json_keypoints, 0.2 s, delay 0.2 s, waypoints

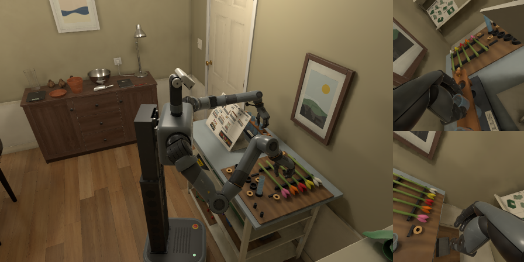R 581 -211 292, -1 -1 -100, 100 1 -1, 25, tips 17 26 123, 25 67 125, 6 68 125, -13 40 67. L 620 465 143, 0 0 -100, -58 82 0, 24, tips 17 -27 123, 25 -67 124, 6 -68 125, -14 -43 57. Base. Camera 182 -1159 1186, -2 83 -56, 100 3 0
{"right": {"points": [582.6, -209.8, 411.6, 558.3, -210.8, 291.9, 603.5, -210.6, 291.2], "thumb": [16.8, 25.7, 123.1], "index": [25.3, 67.1, 124.9], "middle": [5.6, 67.6, 124.7], "ring": [-13.1, 40.5, 66.9]}, "left": {"points": [620.9, 465.3, 263.3, 607.7, 483.1, 143.3, 633.2, 447.3, 143.3], "thumb": [16.6, -27.0, 122.9], "index": [25.4, -67.2, 124.4], "middle": [5.6, -67.7, 124.7], "ring": [-13.6, -43.1, 56.5]}, "base": [0.0, 0.0, 0.000]}

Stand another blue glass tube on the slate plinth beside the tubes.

{"right": {"points": [582.4, -210.2, 411.3, 558.1, -211.2, 291.6, 603.2, -211.0, 291.0], "thumb": [16.9, 25.9, 123.2], "index": [25.5, 67.1, 124.9], "middle": [5.6, 69.4, 124.7], "ring": [-13.4, 40.8, 65.2]}, "left": {"points": [619.6, 464.6, 263.3, 607.5, 483.2, 143.3, 633.2, 446.9, 143.3], "thumb": [16.7, -25.8, 123.0], "index": [25.4, -68.3, 124.4], "middle": [5.6, -68.8, 124.8], "ring": [-13.5, -42.7, 56.5]}, "base": [0.6, 0.0, 0.001]}
